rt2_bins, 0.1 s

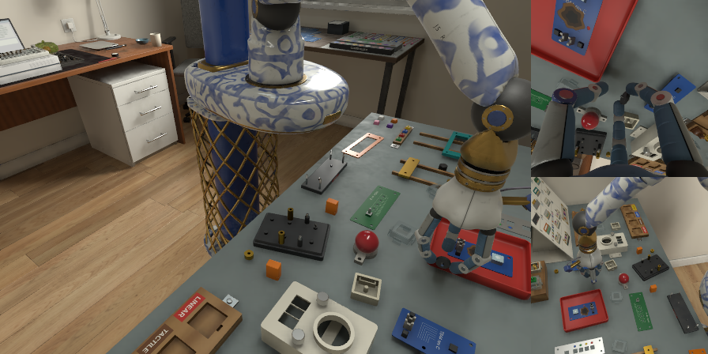R 597 -96 69, -1 0 -100, 31 -95 0, 29, tips 0 -27 146, 17 10 149, -18 9 149. Base. Camera 709 -555 480, -65 52 -56, 63 78 -2

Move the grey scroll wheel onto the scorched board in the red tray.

0 125 147 127 128 128 131 210 128 128 128 128 128 128 128 128 128 128 128 128
